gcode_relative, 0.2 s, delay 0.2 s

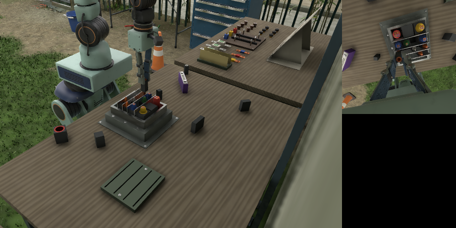R 335 -62 172, 0 0 -100, -4 -100 0, 19. Base. Camera 852 -767 660, -39 70 -60, 85 52 5

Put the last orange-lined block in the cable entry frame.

G91 G1 X0.0 Y0.0 Z-5.0 A0.0 B0.0 C0.0 S0.0
